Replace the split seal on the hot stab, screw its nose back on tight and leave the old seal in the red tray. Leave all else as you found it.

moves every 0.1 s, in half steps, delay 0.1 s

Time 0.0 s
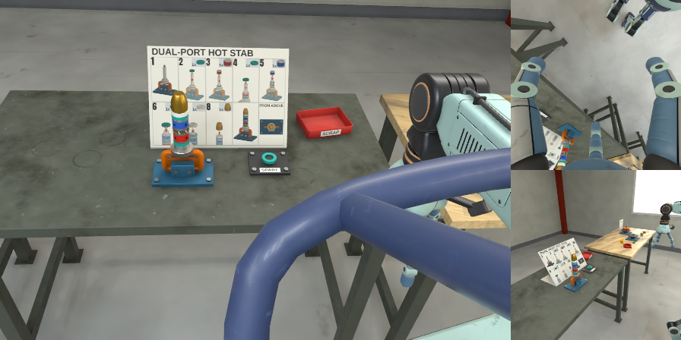C542 R565636366500600500412500452142t500418647i571541647m429541647e574572280

hold
R500494500
R500480500e500482500
R500464500e500464500
R499454502e500456500
R499450502500500500500e502458501
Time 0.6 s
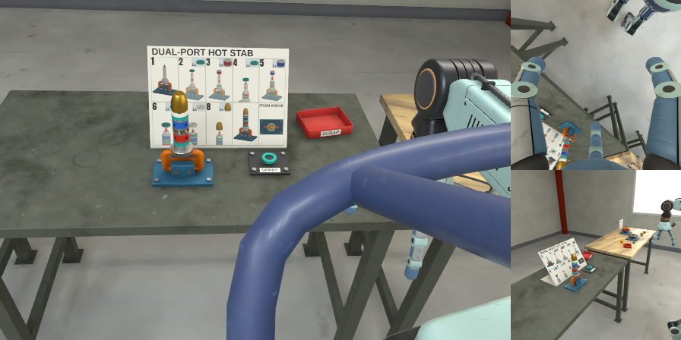C542 R565628367500600500412500452142t500418647i571541647m429541647e574566280

R500450500e502458501
R500460500e502458501
R499464502e502456501
R500476500e502454501
Re502470501
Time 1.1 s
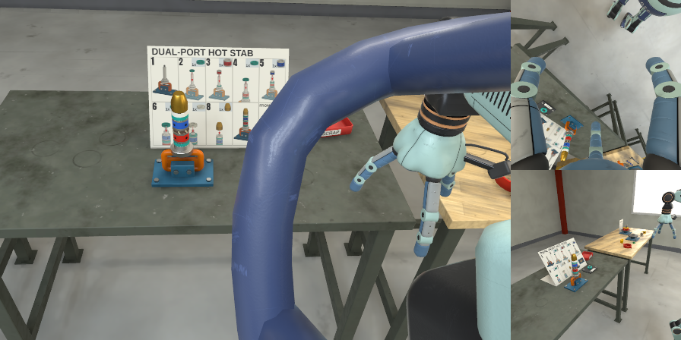C542 R565617367500600501412500452142t500418647i571541647m429541647e575557280

hold
hold
hold
hold
hold
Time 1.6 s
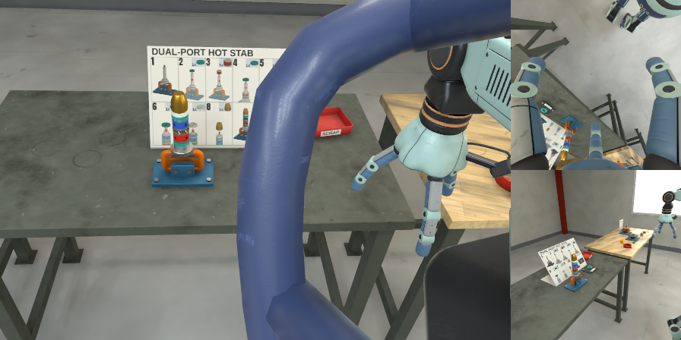C542 R566617366500600501412500452142t500418647i571541647m429541647e575553280

B504498500
B511495500
B520491500
B527488500
B534485500
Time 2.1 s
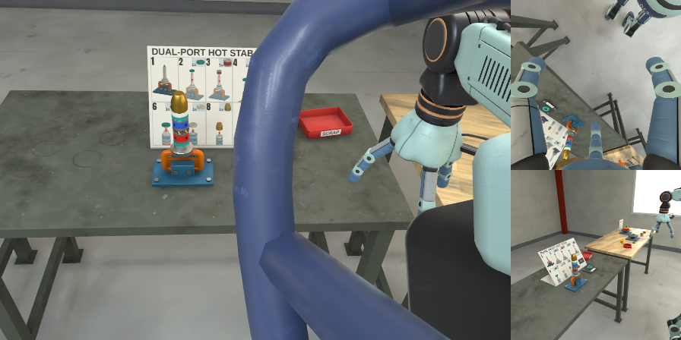C542 R565617375500600501412500452142t500418647i571541647m429541647e574553288

B541481501
B547478501
B552476500
B555475500
B558474501
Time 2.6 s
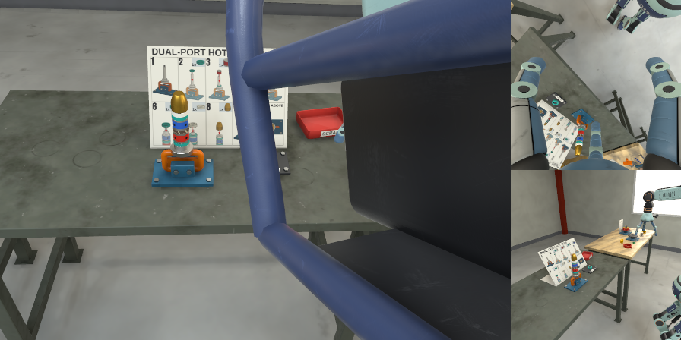C542 R563617404500600500412500452142t500418647i571541647m429541647e572553317

B561472501
B562472500
B564471500
B563472501
B559473501
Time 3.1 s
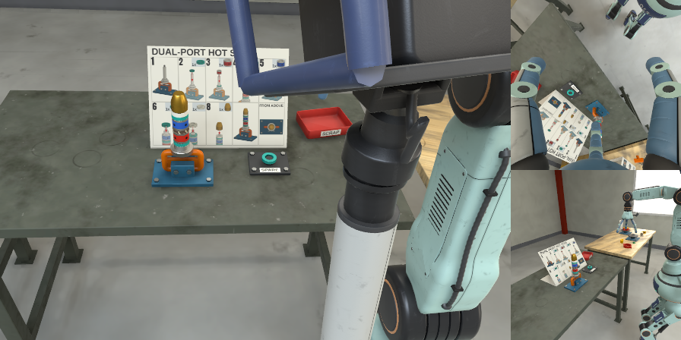C542 R559617442500600500413500452142t500418647i571541647m429541647e569553354

B557474500
R501500498 B553476500
B550477501
B545479501
B538483500
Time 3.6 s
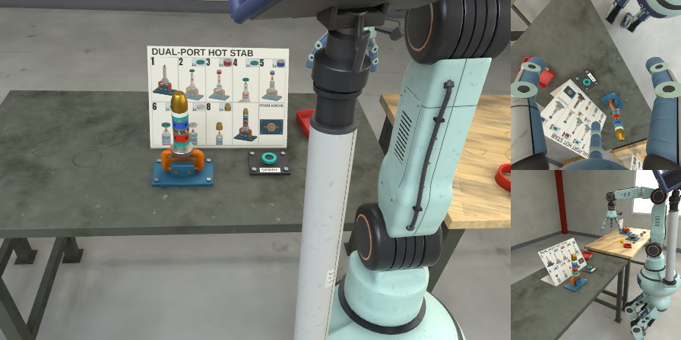C542 R556618473500600500413500451142t500418647i571541647m429541647e566553386

B531486500
B524489500
B516493500
B508496500
hold
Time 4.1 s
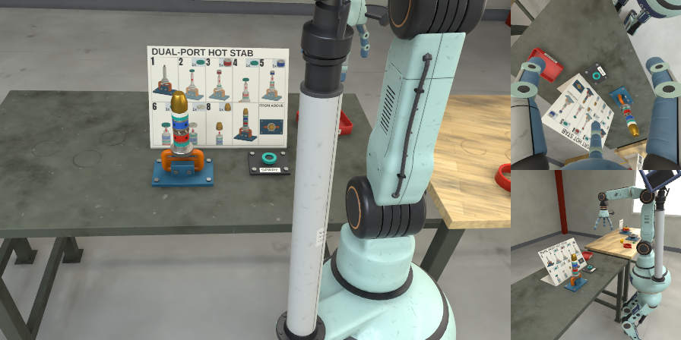C542 R555618486500600500413500451142t500418647i571541647m429541647e565553399

hold
hold
hold
hold
E499509
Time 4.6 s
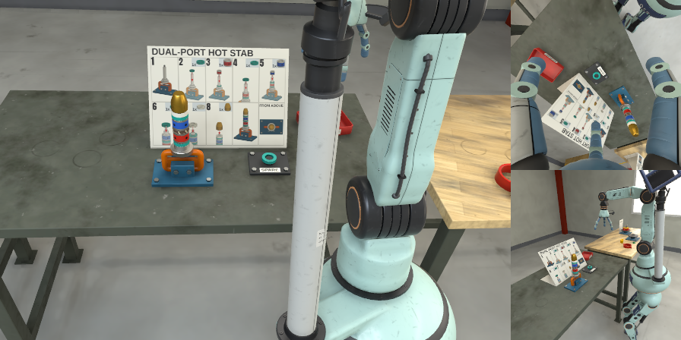C542 R555617486500600501413500451142t500418647i571541647m429541647e565553399

E496532
E492560
E489579
E490577
E493554
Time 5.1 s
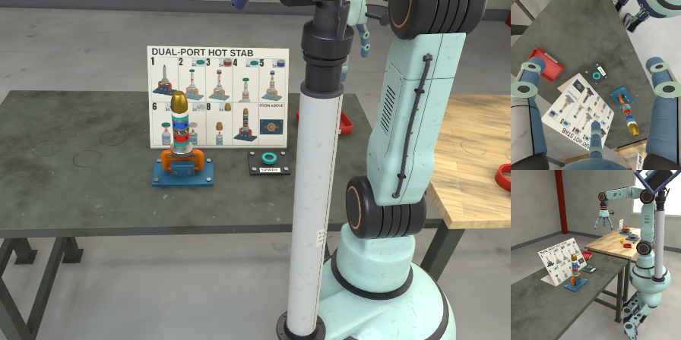C542 R555617486500600501413500451142t500418647i571541647m429541647e565553399

hold
hold
hold
hold
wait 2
R492500500500512500500t500504500i496498500m504498500
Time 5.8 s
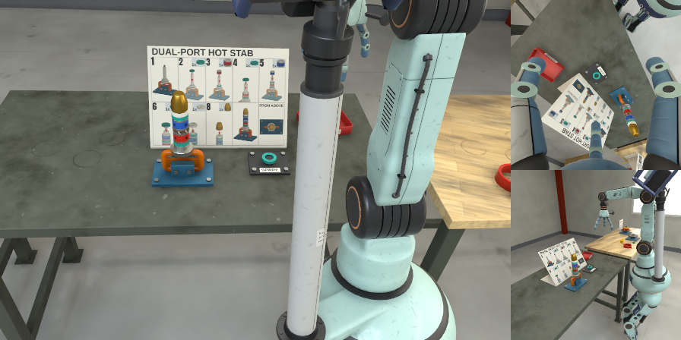C542 R555617486500600501413500451142t500418647i571541647m429541647e565553399

R483502501498528499500t500512500i490494500m510494500
R468504501498554499500i490494500m510494500
R451506503500576500500t500509499i491495499m509495499
R434508504502592501500t500506500i491495500m509495500
R420510504500602500500t500506500i490495500m510495500
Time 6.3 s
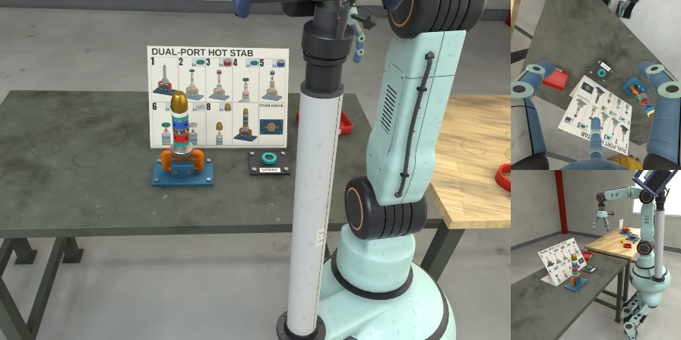C542 R549618486500600500401500488121t500431647i559534647m441534647e566553401

R409510505500604500500t500506500i490494500m510494500
R401512505502604501500t500507500i490494500m510494500
R397514504501606502500t500507500i490494500m510494500
R396512506501606502500t500508500i490494500m510494500
R396512506501606502500t500508500i490494500m510494500
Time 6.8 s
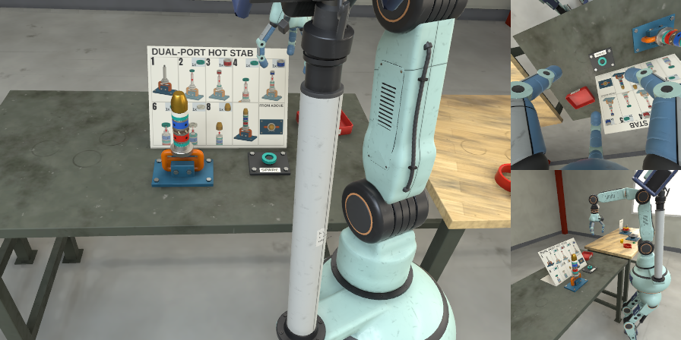C542 R521621487501600500443500582089t500442647i543525647m457525647e561555412

R395512505501606502500t500509500i496498500m504497500
R396512506501606502500t500509500i495498500m505497500
R396514506501606502500t500511500i497498500
R396514506501606502500t500503500i494496499m506497499
R396512506501608502500t500512498i483490495m517490495
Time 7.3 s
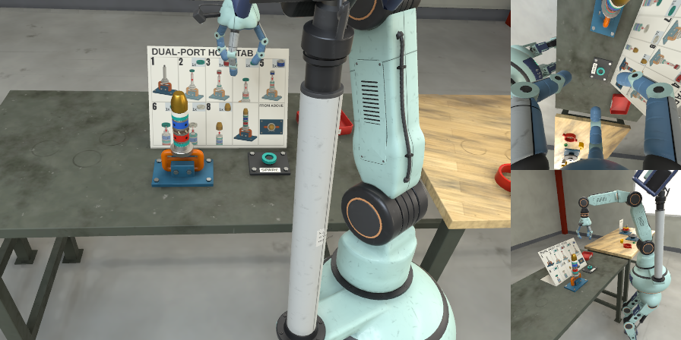C542 R492625489501600500539499592066t500457647i535520647m466520647e547560424

R399512504501606502500t500504499i496498499m504498499
R407512505501604502500t500502500i505503501m495503501
R422518505501606502500
R439526503501606502500
R460534501501598502500
